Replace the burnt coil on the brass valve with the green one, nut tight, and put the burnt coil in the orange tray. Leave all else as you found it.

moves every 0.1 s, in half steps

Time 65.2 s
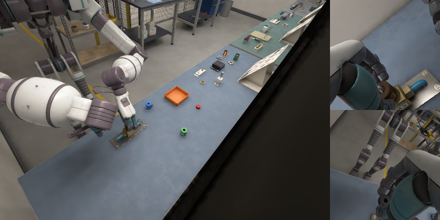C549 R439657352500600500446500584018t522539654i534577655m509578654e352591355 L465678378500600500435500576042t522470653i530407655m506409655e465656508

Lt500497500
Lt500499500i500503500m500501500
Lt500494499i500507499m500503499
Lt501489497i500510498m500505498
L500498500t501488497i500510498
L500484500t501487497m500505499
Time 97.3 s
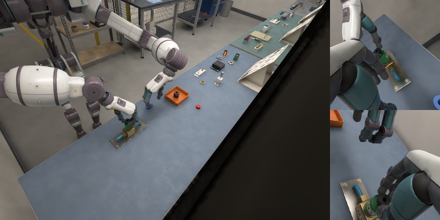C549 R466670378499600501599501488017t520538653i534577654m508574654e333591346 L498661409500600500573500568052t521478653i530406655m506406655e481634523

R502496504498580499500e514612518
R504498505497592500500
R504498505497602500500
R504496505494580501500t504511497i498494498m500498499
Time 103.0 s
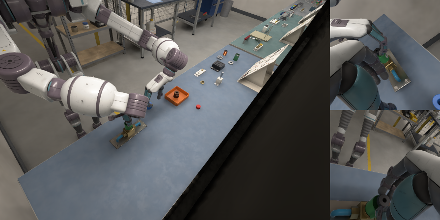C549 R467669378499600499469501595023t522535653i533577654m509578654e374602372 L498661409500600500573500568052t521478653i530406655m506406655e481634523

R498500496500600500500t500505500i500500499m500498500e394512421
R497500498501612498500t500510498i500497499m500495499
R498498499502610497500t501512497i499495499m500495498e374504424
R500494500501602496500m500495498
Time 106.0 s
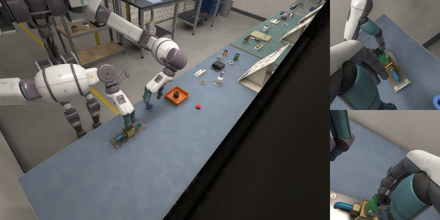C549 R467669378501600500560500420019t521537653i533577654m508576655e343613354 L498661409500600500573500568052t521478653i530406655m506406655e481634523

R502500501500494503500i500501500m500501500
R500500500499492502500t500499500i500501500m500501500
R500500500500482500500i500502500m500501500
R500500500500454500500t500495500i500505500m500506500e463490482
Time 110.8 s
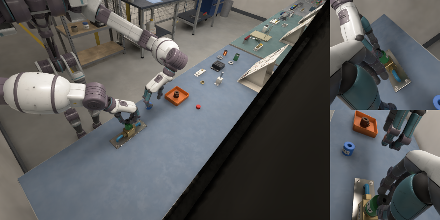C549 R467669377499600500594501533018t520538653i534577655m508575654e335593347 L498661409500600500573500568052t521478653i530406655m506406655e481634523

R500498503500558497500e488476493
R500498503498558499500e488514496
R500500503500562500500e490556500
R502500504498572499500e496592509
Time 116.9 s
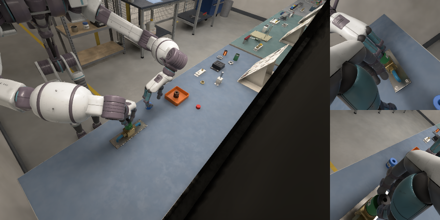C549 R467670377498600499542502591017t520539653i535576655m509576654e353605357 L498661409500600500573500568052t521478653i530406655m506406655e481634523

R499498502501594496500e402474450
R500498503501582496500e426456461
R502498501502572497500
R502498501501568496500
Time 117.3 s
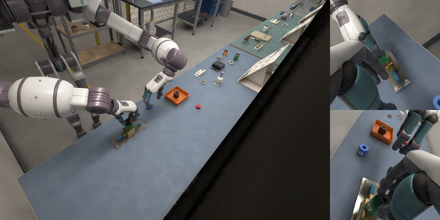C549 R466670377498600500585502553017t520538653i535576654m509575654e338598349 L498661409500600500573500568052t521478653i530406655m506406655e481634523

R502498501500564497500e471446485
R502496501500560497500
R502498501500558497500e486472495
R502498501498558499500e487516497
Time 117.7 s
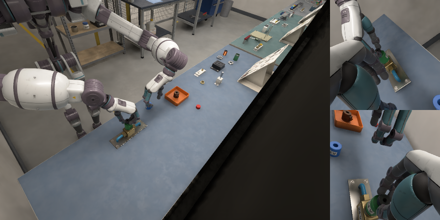C549 R466670378500600500599500513017t520538653i534576654m509575654e334589346 L498661409500600500573500568052t521478653i530406655m506406655e481634523

R502500504500562500500e490556500
R503498502500570500500t504512497e497590508
R503498502498578499500e507616518
R503498502497586500500e527612531
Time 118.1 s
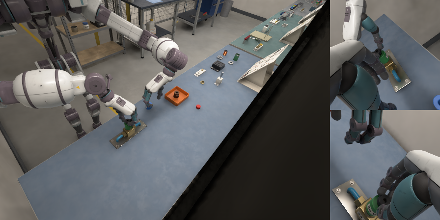C549 R466670378500600501593500463017t520538653i534575654m509575654e332605348 L498661409500600500573500568052t521478653i530406655m506406655e481634523

R503500502497598500500
R503498502496598502500
R503498502496566502500
R503498502496528502500
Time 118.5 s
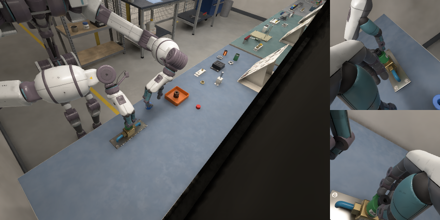C549 R467669378501600501560500420017t520538653i534575654m509576654e342616354 L498661409500600500573500568052t521478653i530406655m506406655e481634523

hold
hold
R500500500500500500500
hold
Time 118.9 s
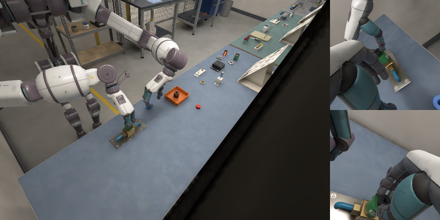C549 R467669378501600500559500419017t520538653i534575654m509576654e343617355 L498661409500600500573500568052t521478653i530406655m506406655e481634523

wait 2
R502498501500498503500t504511498i498496499
Rt502504499i499498499m500499499
R503498500499496502500t500499500i501500500m500501500
R502498501499494502500i501500500
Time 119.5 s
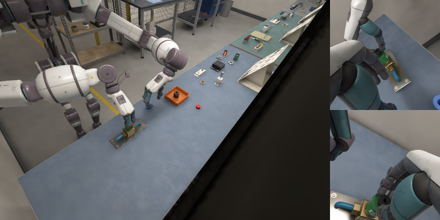C549 R467669378501600500560500420019t520537653i534575654m509577654e343616355 L498661409500600500573500568052t521478653i530406655m506406655e481634523

R500500500499490502500i500501500m500501500
R500500500499482502500t500500499i500502500m500501500
R498502499500454500500t500498500i500503500m500502500e465488483
R498502499502426501500t500494500i500507500m500506500
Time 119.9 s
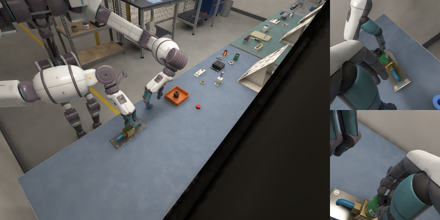C549 R467669378500600499573500431022t520536653i534577654m509579655e340615353 L498661409500600500573500568052t521478653i530406655m506406655e481634523

R498500496503412500500t501493500i500507500m500508500e441476472
R498500496503408500500t501496500i499505500m500505500e456440469
R500500497504412498500t501500500e475402471
R501496498504424498500e493396482
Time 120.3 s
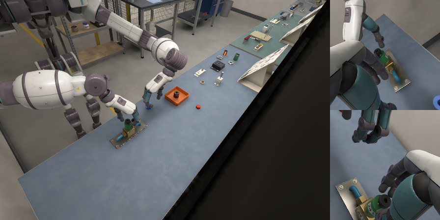C549 R466670378499600499599501488034t521530653i534584654m509585655e332603347 L498661409500600500573500568052t521478653i530406655m506406655e481634523

R501496496504434498500e505420494
R500498497503438500500
R500500497503440500500e512512504
R500502497504438501500
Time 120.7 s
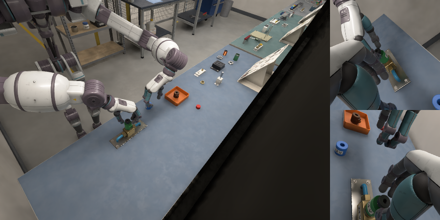C549 R466670378500600498595501532033t521531653i533584654m509585655e333595347 L498661409500600500573500568052t521478653i530406655m506406655e481634523

R502500497503436500500
R500502500503434500500e537540518
R500502503502428501500
R502500501502416501500
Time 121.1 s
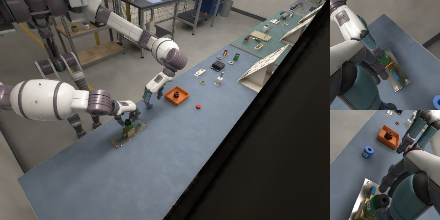C549 R467669377501600499569500572033t521531653i533584654m509585655e340602350 L498661409500600500573500568052t521478653i530406655m506406655e481634523

R502502501500408503500e593520546
R502502501500398503500
R502500501500388503500e630490574
R501502506500380503500
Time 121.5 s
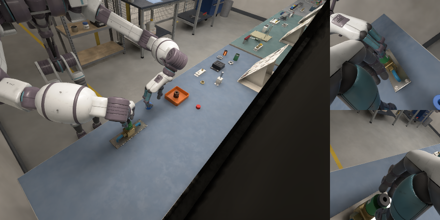C549 R467670377502600500505500600033t521531653i533584654m509585655e360605361 L498661409500600500573500568052t521478653i530406655m506406655e481634523

R502498504499380504500
R501498506498410506500e597478577
R500498503498456506500
R498498499498488503500
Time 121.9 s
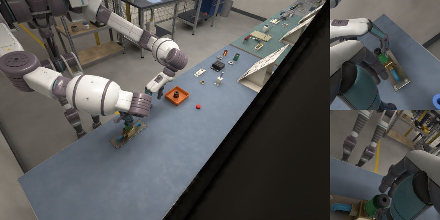C549 R467670378501600501447500585033t521531653i533584654m509585655e378602375 L498661410500600500573500568052t521478653i530406655m506406655e481634523

hold
Rt500501500
Rt500505500i500497500m500496500
R500500500t500506500i500496500m500495500
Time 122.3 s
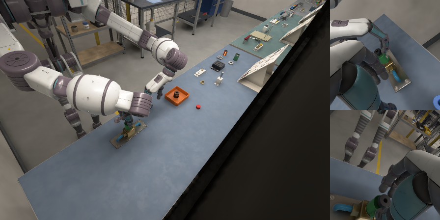C549 R467670377500600500446500584031t521533653i533584654m509584655e379602376 L498661409500600500573500568052t521478653i530406655m506406655e481634523

Ri500496500m500495500
R498500499500502500500t500504500i500496500m500495500
R498500499500504500500t500504500i500496500m500495500
R498500499500506500500t500499500i500496500m500495500
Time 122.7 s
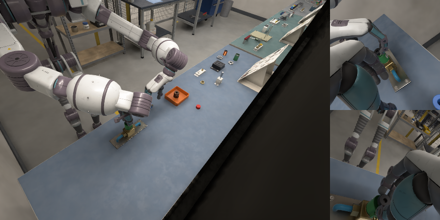C549 R467670377500600500447500585020t521537654i534578654m509578655e378602375 L498661409500600500573500568052t521478653i530406655m506406655e481634523

R499500502500508500500i500495500m501500500
R500502500500512500500t501504499i500499500m500498499
R500502500500532500500t501510498i500499499m500497498
R501500498500564500500t502512497m500496498e439510451
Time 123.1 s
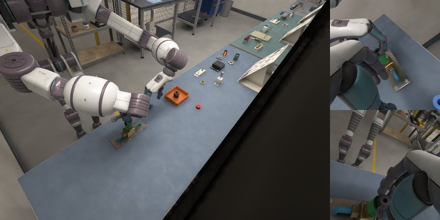C549 R467670377500600500458500591019t521537653i534577655m509577654e375603373 L498661409500600500573500568052t521478653i530406655m506406655e481634523

R498500499500592500500i499497499
R497498498500608500500t501511498i499496499m500496499e381512419
R497498500501610498500t501511497i499495498m499494498
R497498500501606496500t501511497e380500433
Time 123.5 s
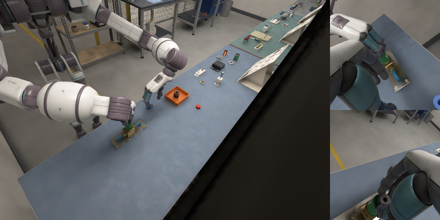C549 R466670377498600498527502596017t521540653i534577654m509577654e355605358 L498661409500600500573500568052t521478653i530406655m506406655e481634523

R500498500501598496500e393484446
R500498500501586496500i499495499e416462458
R500498500501576496500
R500498500501570496500e453450476
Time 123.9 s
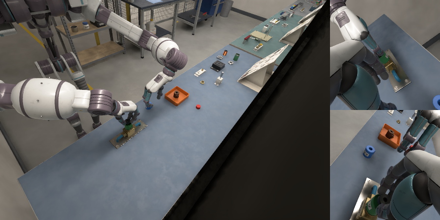C549 R466670377498600499578502562017t522539653i534577654m509576654e339598349 L498661409500600500573500568052t521478653i530406655m506406655e481634523

R502498501501566496500
R502498501500562497500
R502498501500558497500
R502498501500556500500e488496496
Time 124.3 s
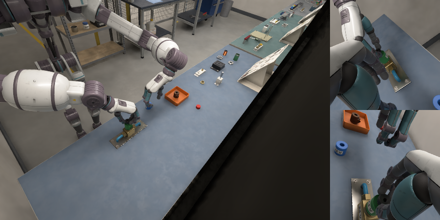C549 R466670378499600500598501522017t522539653i534577654m508576654e334588347 L498661409500600500573500568052t521478653i530406655m506406655e481634523

R502498501500558500500e487542497
R502500501500568500500e490582503
R502498501498576499500e500606513
R502498501497584500500e516618525
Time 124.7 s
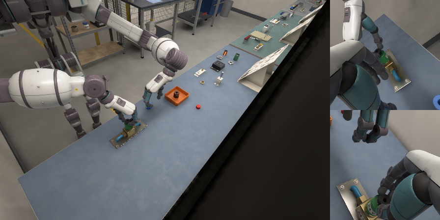C549 R466670378499600501597501476017t521539653i534577654m508576654e332602347 L498661409500600500573500568052t521478653i530406655m506406655e481634523

R502498501497594500500
R502498501497602500500
R503498502496580502500t500512497m500496499
R502498501496540502500
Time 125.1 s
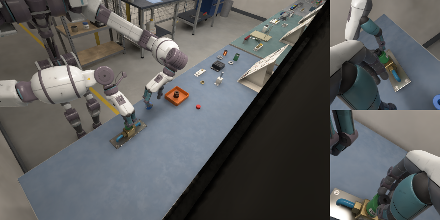C549 R466670378501600501564500423017t521539653i534576654m508576654e341615353 L498661409500600500573500568052t521478653i530406655m506406655e481634523

hold
hold
Rt502512497i499497499
Rt501506499i500498500m500498499
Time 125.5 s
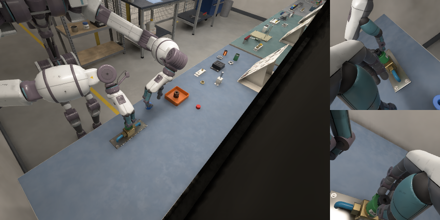C549 R467670378501600500560500420017t520539653i534576654m509576655e343615354 L498661409500600500573500568052t521478653i530406655m506406655e481634523

R501498498500498503500t499500500i500499500m500501500
R501500498500496503500t500499500i500501500
R500500500499494502500m500501500
R498500499500492500500t500500499i500502500m500501500
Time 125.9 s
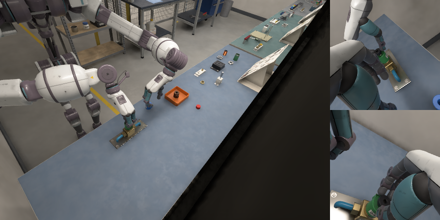C549 R467669378500600500562500421021t520536654i534577654m509577655e343615354 L498661409500600500573500568052t521478653i530406655m506406655e481634523

R498500499500482500500t500499500i500502500m500502500
R498502499502454501500t500496500i500505500m500506500
R498502499502426501500t501494500i500506500m500507500e447484474
R498500496501412498500t501496500e445466470
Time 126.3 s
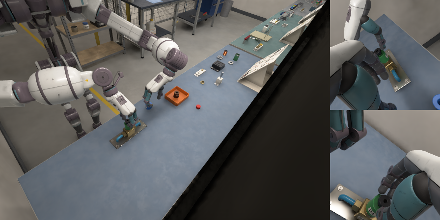C549 R467670378499600499582501443029t520532653i534582654m509583655e337613351 L498661409500600500573500568052t521478653i530406655m506406655e481634523

R498498499502410497500e458424470
R500498497504414498500t501500500i500501500e478392476
R501496498503426500500e497392485
R501500498503436500500e506432495
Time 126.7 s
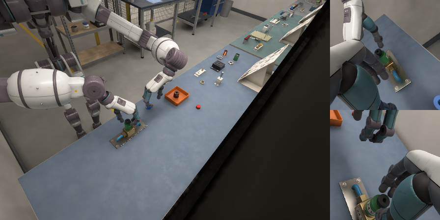C549 R466670378499600498600501500034t521531653i534584654m509585655e332595346 L498661409500600500573500568052t521478653i530406655m506406655e481634523

R501500498504440498500
R501496496504440498500
R500502497504438501500
R500502500503436502500e526540512
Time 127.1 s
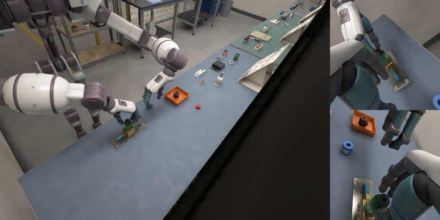C549 R466670377500600499591500541034t521531653i534584654m509585655e334596347 L498661409500600500573500568052t521478653i530406655m506406655e481634523

R502500501502436501500
R502500501502432501500
R502500501502420501500e567532534
R502500501502410501500
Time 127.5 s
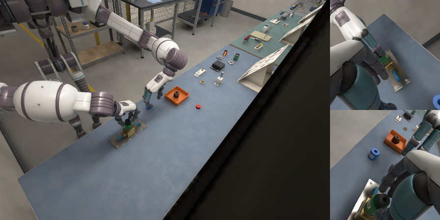C549 R466670377501600499560500580034t521531653i534584654m509585655e343604351 L498661409500600500573500568052t521478653i530406655m506406655e481634523

R502500501502398501500e610508557
R500506503500388503500
R503500502499382504500e638484586
R504498505499378504500
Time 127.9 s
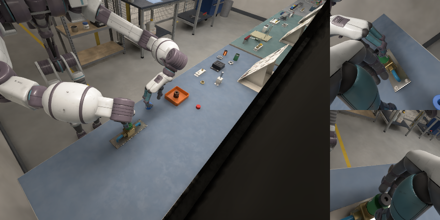C549 R466670377502600500488500599034t521531653i534584654m509585655e365604365 L498661409500600500573500568052t521478653i530406655m506406655e481634523

R501498506499402504500
R499498504498448503500
hold
R497498498498498503500
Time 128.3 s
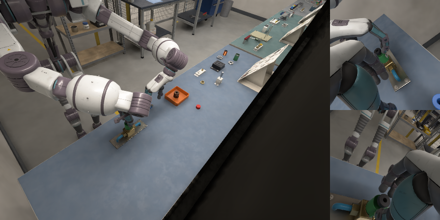C549 R467670377501600501446500584034t521531653i534584654m509585655e378602375 L498661410500600500573500568052t521478653i530406655m506406655e481634523

hold
hold
Rt500504500i500498500m501496500
R502500501t500506500i500496500m501494500
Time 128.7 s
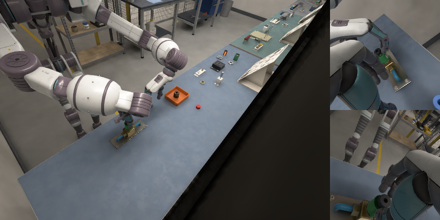C549 R467670377500600500446500584032t521531653i534584654m509584655e378602375 L498661409500600500573500568052t521478653i530406655m506406655e481634523

R500500500500502500500
R500500500500504500500t500505500i500496501m500494500
R500500500500504500500t500504500i500496500m500494500e497494498
R500500500500504500500t500499500i500495500m500494500
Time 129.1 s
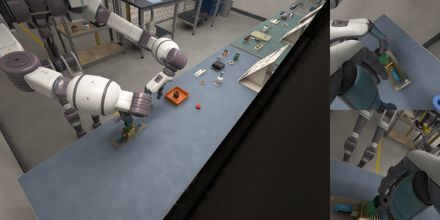C549 R467670377500600500448500585021t521537654i534579655m510578655e378602375 L498661409500600500573500568052t521478653i530406655m506406655e481634523

R500500500500508500500t500499500i500494500m500500499
R500502500500518500500t501505499i500498500m499496498
R500502497500546500500t501511498i499498499m499495498
R500502497500576500500t502515496i499496498m499493497e425512440
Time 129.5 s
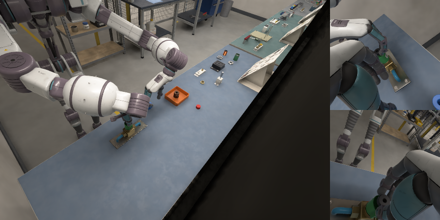C549 R467670378500600499462501592019t521537654i534577655m509576655e374603372 L498661409500600500573500568052t521478653i530406655m506406655e481634523

R498500496500600500500m500494498
R497500498501612498500i499494498e375512417
R497500500502610497500t501511497
R497498500501602496500e383494438
